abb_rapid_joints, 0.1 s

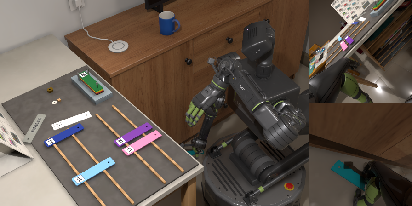R joints -4 23 -45 39 -3 -54 156, 105 -421 -3, -2 0 -100, -34 -94 1, 30, tips 15 15 107, 16 78 107, 6 43 74, -10 40 66, -21 39 60. L joints 131 35 -79 115 99 -101 80, 364 93 837, 0 0 -100, -100 0 0, 96, tips 15 12 123, 21 -106 124, 4 -106 125, -13 -107 122, -28 -104 102. Torso joints 7. Base. Camera 971 1132 1945, -28 -70 -65, -91 42 -6
T_ROB_R: MoveAbsJ [-4.4,23.1,-44.8,38.7,-2.7,-53.5,155.6], vmax, fine, tool0;
T_ROB_R: g_MoveTo 30.5;
T_ROB_R: Set_thumb [15.1,15.5,107.0];
T_ROB_R: Set_index [15.9,78.4,107.2];
T_ROB_R: Set_middle [6.1,43.4,74.0];
T_ROB_R: Set_ring [-10.1,40.1,65.8];
T_ROB_R: Set_little [-21.3,39.1,59.6];
T_ROB_L: MoveAbsJ [130.9,35.5,-78.7,114.7,98.7,-101.0,80.4], vmax, fine, tool0;
T_ROB_L: g_MoveTo 96.0;
T_ROB_L: Set_thumb [15.0,12.0,123.1];
T_ROB_L: Set_index [21.1,-105.7,124.2];
T_ROB_L: Set_middle [4.0,-106.2,125.3];
T_ROB_L: Set_ring [-12.5,-106.9,121.5];
T_ROB_L: Set_little [-28.1,-104.4,102.2];
Set_torso [6.7];
Set_base [0.0,0.0,0.0];

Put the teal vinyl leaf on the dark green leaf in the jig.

T_ROB_R: MoveAbsJ [-4.1,22.7,-44.9,37.5,-3.0,-52.6,155.8], vmax, fine, tool0;
T_ROB_R: g_MoveTo 30.1;
T_ROB_R: Set_thumb [16.8,15.9,106.8];
T_ROB_R: Set_index [15.7,78.4,107.2];
T_ROB_R: Set_ring [-10.2,40.1,65.0];
T_ROB_R: Set_little [-21.1,39.1,59.7];
Set_base [-0.1,0.2,0.0];
